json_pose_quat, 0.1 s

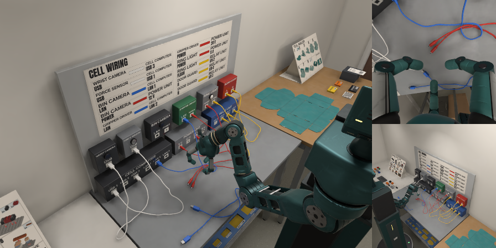R 45 -490 138, 16 -15 -97, -59 78 -22, 50, tips 0 -33 139, 29 17 140, -29 17 140. Base. Camera 658 20 976, -56 -56 -61, -71 71 1
{"arm": {"position": [0.045, -0.490, 0.138], "rotation": [0.052, -0.317, 0.942, -0.099], "gripper": 0.050, "thumb": [0.000, -0.033, 0.139], "index": [0.029, 0.017, 0.140], "middle": [-0.029, 0.017, 0.140]}, "base": [0.000, 0.000, 0.000]}

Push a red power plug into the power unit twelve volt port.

{"arm": {"position": [0.091, -0.507, 0.108], "rotation": [0.097, -0.388, 0.916, -0.033], "gripper": 0.077, "thumb": [0.000, -0.050, 0.153], "index": [0.043, 0.025, 0.152], "middle": [-0.040, 0.023, 0.151]}}
